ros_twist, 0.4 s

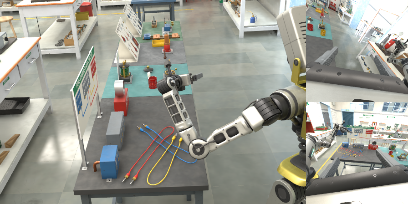R 261 -220 430, 48 87 -11, 86 -43 29, 110. L 437 314 397, 46 -87 -20, -82 -50 27, 110. Base. Camera -862 1218 1088, 78 -43 -46, -51 -86 -6

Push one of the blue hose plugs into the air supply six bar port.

right_twist: {linear: {x: 0.000, y: 0.000, z: 0.000}, angular: {x: 0.00, y: 0.00, z: 0.00}}
right_gripper: {position: 0.110}
left_twist: {linear: {x: 0.000, y: 0.000, z: 0.000}, angular: {x: 0.00, y: 0.00, z: 0.00}}
left_gripper: {position: 0.110}
cmd_vel: {linear: {x: 0.181, y: 0.000}, angular: {z: -0.004}}
